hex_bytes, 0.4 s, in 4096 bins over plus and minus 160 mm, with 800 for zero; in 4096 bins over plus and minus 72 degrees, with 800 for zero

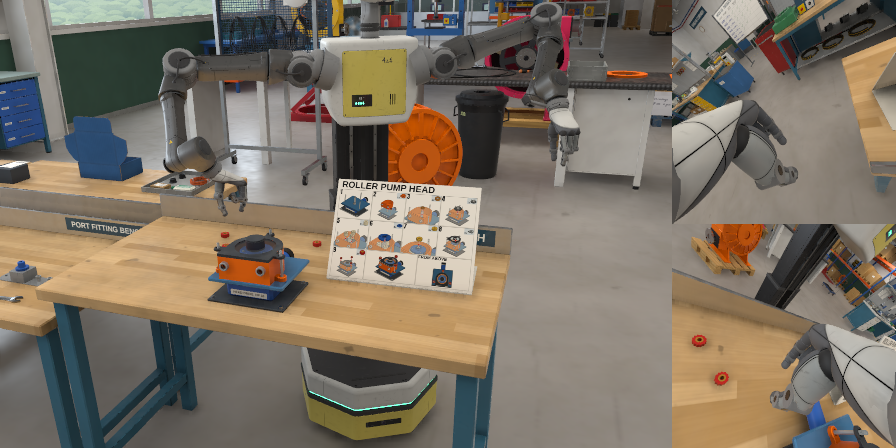R -337 625 1795, 2 100 -2, 80 0 61, 25, tips 14 22 134, 16 79 135, 7 47 80, -11 43 71. L 656 478 1771, -1 100 0, -18 0 98, 24, tips 14 -23 134, 16 -79 135, 7 -47 80, -11 -44 72. Base. Camera 1638, -1 35 93, 100 2 0

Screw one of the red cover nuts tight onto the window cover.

A738B68FA7F680B644C16800800800800800800800800800800800800800800800800800800C45800800800800800800800800800800800800800800800
